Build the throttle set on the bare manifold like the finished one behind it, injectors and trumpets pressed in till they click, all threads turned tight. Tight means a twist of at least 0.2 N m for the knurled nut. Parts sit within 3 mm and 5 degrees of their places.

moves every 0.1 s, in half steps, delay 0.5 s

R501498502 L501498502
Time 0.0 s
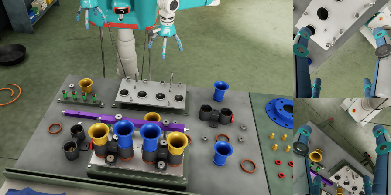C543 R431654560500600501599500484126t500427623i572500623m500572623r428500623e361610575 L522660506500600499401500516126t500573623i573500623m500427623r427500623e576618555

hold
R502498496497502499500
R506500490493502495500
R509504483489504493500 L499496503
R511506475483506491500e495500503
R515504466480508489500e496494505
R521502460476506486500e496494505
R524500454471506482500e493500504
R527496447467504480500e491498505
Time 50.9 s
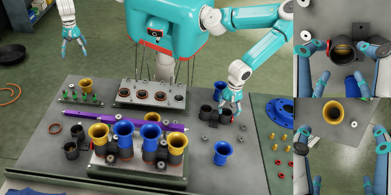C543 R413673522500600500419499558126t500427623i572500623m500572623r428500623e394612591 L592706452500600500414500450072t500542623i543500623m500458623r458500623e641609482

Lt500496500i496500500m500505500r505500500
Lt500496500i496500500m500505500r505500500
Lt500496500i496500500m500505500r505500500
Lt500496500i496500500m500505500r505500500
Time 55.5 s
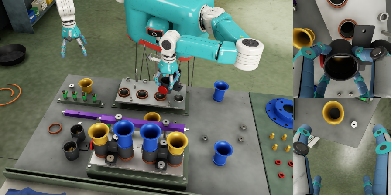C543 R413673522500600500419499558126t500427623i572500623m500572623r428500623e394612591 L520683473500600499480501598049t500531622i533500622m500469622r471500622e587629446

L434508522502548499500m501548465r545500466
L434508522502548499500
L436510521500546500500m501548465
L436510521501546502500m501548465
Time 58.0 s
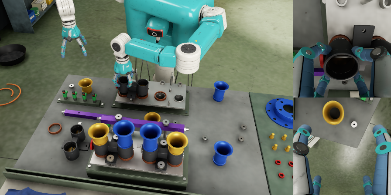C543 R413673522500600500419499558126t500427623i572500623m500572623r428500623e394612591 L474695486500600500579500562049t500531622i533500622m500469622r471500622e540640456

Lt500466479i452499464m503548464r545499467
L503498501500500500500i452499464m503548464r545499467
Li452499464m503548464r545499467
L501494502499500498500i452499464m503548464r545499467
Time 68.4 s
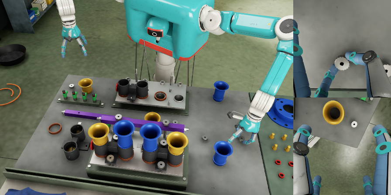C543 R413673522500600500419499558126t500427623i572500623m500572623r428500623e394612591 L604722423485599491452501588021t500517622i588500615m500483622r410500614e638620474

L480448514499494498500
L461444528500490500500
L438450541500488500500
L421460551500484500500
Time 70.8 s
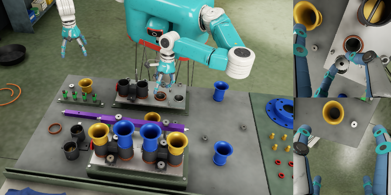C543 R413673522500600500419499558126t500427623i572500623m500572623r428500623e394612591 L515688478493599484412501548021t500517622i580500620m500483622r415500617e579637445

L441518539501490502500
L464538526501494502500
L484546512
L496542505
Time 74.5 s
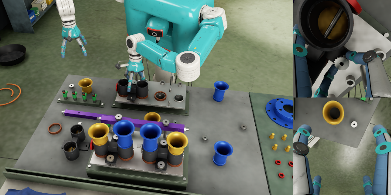C543 R413673522500600500419499558126t500427623i572500623m500572623r428500623e394612591 L486704497495599484405500532025t500519622i581500620m500481622r415500618e542649456

L501478502i509500494r492500494
L502460499t500502501i509500494
L506444494500502500500i508500494m500499501r496500496
L515436486502502499500i507500494r496500497
L532444472502504496500
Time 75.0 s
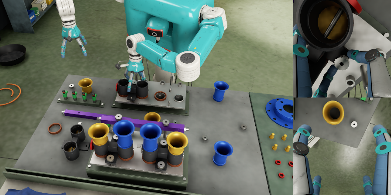C543 R413673522500600500419499558126t500427623i572500623m500572623r428500623e394612591 L486704497495599484405500531030t500522622i581500620m500479622r414500616e542649456

L549458457504506495500i503500497
L562474443507508496500r497500497
L570486434509510495500r497500497
L575496431508510493500r497500497
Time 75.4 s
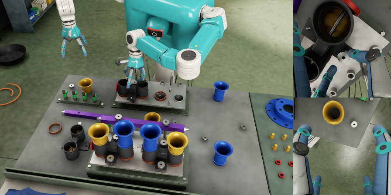C543 R413673522500600500419499558126t500427623i572500623m500572623r428500623e394612591 L487695496495599484405500532034t500524623i592500612m500477623r407500612e543643454

L578502431506508494500r498500498
L575508433507508496500
L574512432509510495500
L574516432509510495500r498500498
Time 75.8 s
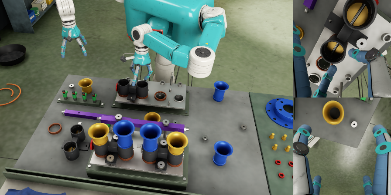C543 R413673522500600500419500558126t500427623i572500623m500572623r428500623e394612591 L498687486497599488407501537034t500524623i592500612m500477623r406500611e560639447

L572520433507508496500
L574522432507508496500r498500498
L575520433509510495500r498500498
L573520434509510495500r496500496e568484521
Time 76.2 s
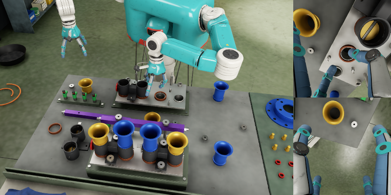C543 R413673522500600500419500558126t500427623i572500623m500572623r428500623e394612591 L515689470500600494410503544034t500524623i592500612m500477623r407500611e585638445

L570522434507508496500e553484520
L572524433507508496500
L573528434507510496500
L571532435507510496500
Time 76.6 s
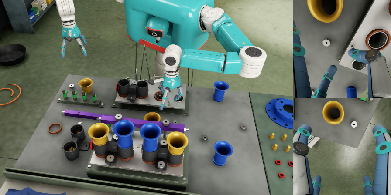C543 R413673522500600500419500558126t500427623i572500623m500572623r428500623e394612591 L531694455503600500413503550034t500524623i592500612m500477623r408500612e604637449

L564540439509508495500
L556548449508508498500
L542552461506508499500
L532544472503506498500
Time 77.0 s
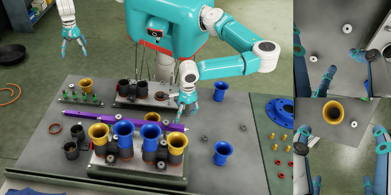C543 R413673522500600500419500558126t500427623i572500623m500572623r428500623e394612591 L545698442506600505416502555034t500524623i592500612m500477623r408500612e612634452

L519530482503504498500
L509512492
hold
hold
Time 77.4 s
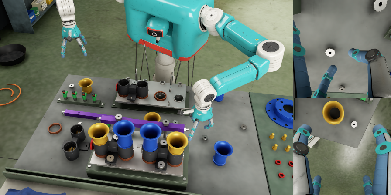C543 R413673522500600500419499558126t500427623i572500623m500572623r428500623e394612591 L560709428509599512421500561034t500524623i592500612m500477623r408500612e617638455

L501506502
L501516502
L501524502
L501524502497500499500
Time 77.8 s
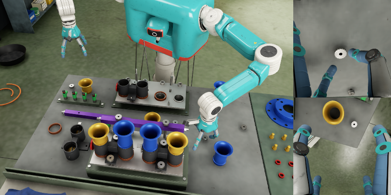C543 R413673522500600500419499558126t500427623i572500623m500572623r428500623e394612591 L564715424511598514422500563034t500524623i592500612m500477623r408500612e616640454

L501520502
L501512502
L501506502
Li505500496
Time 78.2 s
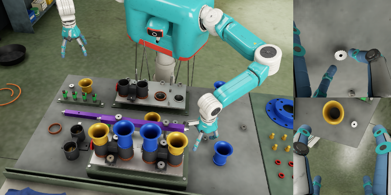C543 R413673522500600500419499558126t500427623i572500623m500572623r428500623e394612591 L564718424511598514422500563034t500524623i592500612m500477623r408500612e616642454

hold
Lt500495500i503500497m500505500
Lm500506500
Lt500494500m500506500
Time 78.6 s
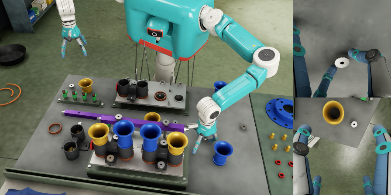C543 R413673522500600500419499558126t500427623i572500623m500572623r428500623e394612591 L564722424511599513422501563034t500524623i593500612m500477623r408500612e615643454

Lt500497499m500505498
Lt500493497i500500499m500510495r498500498
Lt500490495i497500502m500515492r501500500
Lt500489495i495500504m500515493r503500502
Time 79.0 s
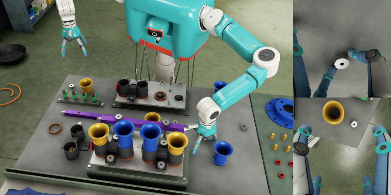C543 R413673522500600500419499558126t500427623i572500623m500572623r428500623e394612591 L564722425511599513422501563030t500521623i595500610m500479624r408500612e616643454

Lt500489495i494500505m500515493r504500503
L503498501t500488494i494500504m500516492r502500502
Li494500504r501500501
hold
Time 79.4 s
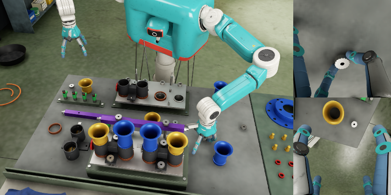C543 R413673522500600500419499558126t500427623i572500623m500572623r428500623e394612591 L564722425511599513422501563022t500518623i594500611m500483623r409500613e616643454

L502496503
L500482504
L496464505498500501500
L486442513498496501500i494500504r501500500
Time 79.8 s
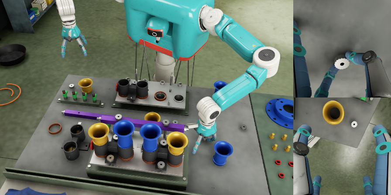C543 R413673522500600500419499558126t500427623i572500623m500572623r428500623e394612591 L564722424511599512422501563021t500517623i590500614m500483622r415500617e616643454

L480430525500490500500
L468426540500488500500i494500503
L455428554502488499500r504500502
L445444564502486499500r506500503
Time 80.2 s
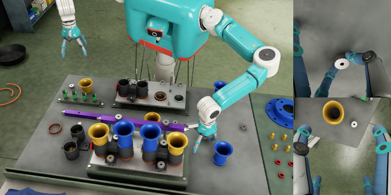C543 R413673522500600500419499558126t500427623i572500623m500572623r428500623e394612591 L564720425511599512422501563021t500517623i586500616m500483622r415500617e617641455

L435460570500486500500i496500502r506500503e470492485
L429470569500486500500
L424476568500486500500r504500502
L421478562500486500500
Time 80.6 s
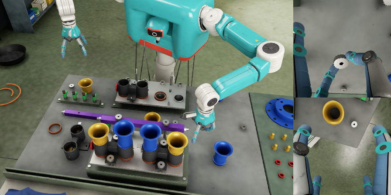C543 R413673522500600500419499558126t500427623i572500623m500572623r428500623e394612591 L558705431510599512418501557020t500517622i580500620m500483622r416500618e617635455

L419478559501486502500
L415478556503486501500
L415478552502486499500
L412478547500486500500
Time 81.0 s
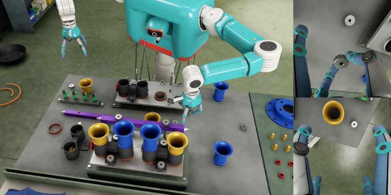C543 R413673522500600500419499558126t500427623i572500623m500572623r428500623e394612591 L543697446509599513412501548020t500517622i576500622m500483622r422500621e608636451

L410478543500486500500
L408478537500486500500
L406482534499486503500
L409492530499488503500
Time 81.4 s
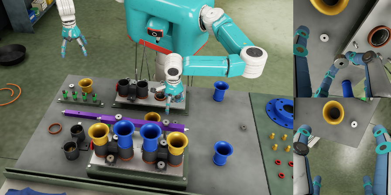C543 R413673522500600500419499558126t500427623i572500623m500572623r428500623e394612591 L525693459507599515408501539020t500517622i576500622m500483622r424500622e591639446

L416506523500488500500
L425528518500488500500
L439546515500490500500
L462548510501492502500
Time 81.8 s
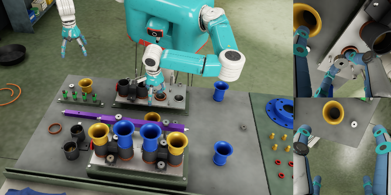C543 R413673522500600500419499558126t500427623i572500623m500572623r428500623e394612591 L504689468506599516404501529020t500517622i576500622m500483622r425500622e570640446

L481538504499494503500
L494520501
hold
hold
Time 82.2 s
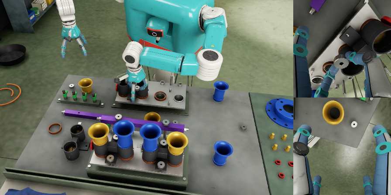C543 R413673522500600500419499558126t500427623i572500623m500572623r428500623e394612591 L486693472504598517402501520020t500517622i576500622m500483622r425500622e554644450

hold
hold
hold
L504496502
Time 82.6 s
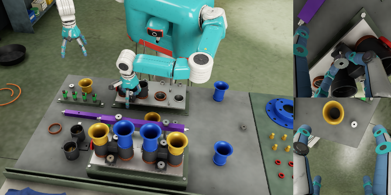C543 R413673522500600500419499558126t500427623i572500623m500572623r428500623e394612591 L482700473503599517401500517020t500517622i576500622m500483622r425500622e552647451

hold
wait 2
L501498502
L503502505
L504506507
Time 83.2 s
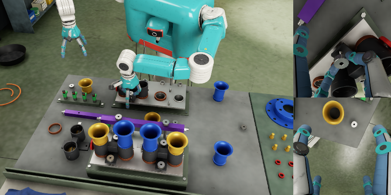C543 R413673522500600500419499558126t500427623i572500623m500572623r428500623e394612591 L482700473503599517401500517020t500517622i576500622m500483622r425500622e552647451

L503508505
L500508504
L501508502
L501508502
L501506502
L503502501
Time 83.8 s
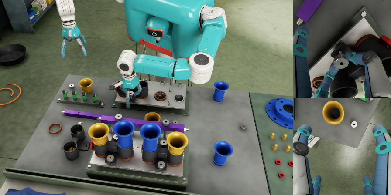C543 R413673522500600500419499558126t500427623i572500623m500572623r428500623e394612591 L483701474503599517401500517020t500517622i576500622m500483622r425500622e553648451

hold
hold
L503500501t500492496m500510496
Lt500498499m500502499
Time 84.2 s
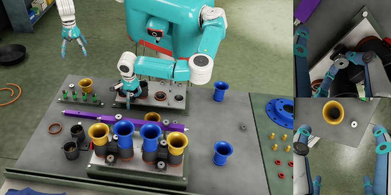C543 R413673522500600500419499558126t500427623i572500623m500572623r428500623e394612591 L483704474503599517401500517020t500517623i576500622m500484622r425500622e552649451

Lt500501500m500499500
Lt500502500m500497500
Lt500503500m500496500
Lt500503500m500496500
hold
Li507500496m500498500r493500497
L501492502t500501500i512500493m500498500r488500494
L501476502t500501500i516500490m500498501r488500493
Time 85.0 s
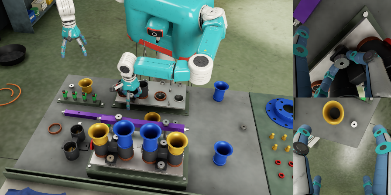C543 R413673522500600500419499558126t500427623i572500623m500572623r428500623e394612591 L483704474503599517401500517025t500520623i576500622m500482622r425500622e553649451

L499458503494500501500i513500491r492500494
L499442503476500502500i509500494r496500497
L500434500459500505500i506500496r490500492
L502436492454500508500
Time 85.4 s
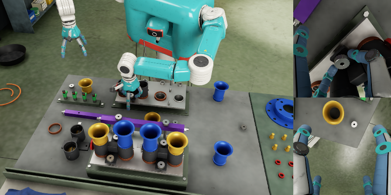C543 R413673522500600500419499558126t500427623i572500623m500572623r428500623e394612591 L483704474503599517401500517030t500522623i577500621m500479622r423500621e553649451

L503446477451498508500r493500494
L503462457449498509500i501500499
L502472443447500508500
L502478436445500509500
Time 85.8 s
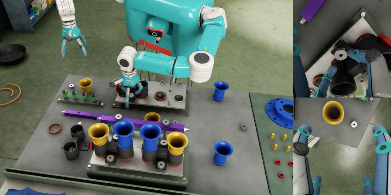C543 R413673522500600500419499558126t500427623i572500623m500572623r428500623e394612591 L483695474502600505401501517033t500523623i594500611m500477623r412500616e551640450

L502480436445500509500
L503490445456500507500
L502500455468500505500
L503514473483500503500
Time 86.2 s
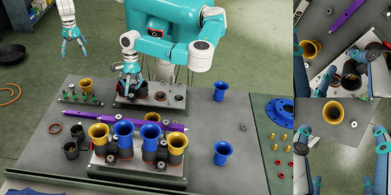C543 R413673522500600500419499558126t500427623i572500623m500572623r428500623e394612591 L483685466495594468401500515034t500523623i595500610m500477623r404500609e550631451

L502520487
hold
hold
L501498502
